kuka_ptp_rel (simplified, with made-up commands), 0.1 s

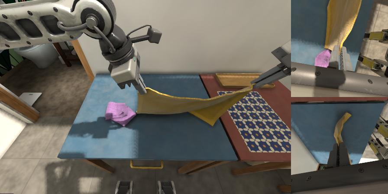R joints 111 87 -101 106 -68 85 99, 385 -367 373, 13 37 -92, -97 -15 -19, 3. L joints 96 33 -85 118 -82 74 -5, 360 11 372, 5 -36 -93, -100 0 -5, 5. Torso joints 435. Base. Head 0 50. Camera 117 0 621, 64 0 -77, 0 -100 0

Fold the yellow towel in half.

R: PTP_REL {A1 1.12, A2 2.49, A3 1.96, A4 2.09, A5 1.05, A6 2.83, A7 3.93}
R: GRIP(0.5)
L: PTP_REL {A1 0.72, A2 1.17, A3 1.58, A4 1.45, A5 1.90, A6 0.23, A7 0.86}
L: GRIP(7.1)
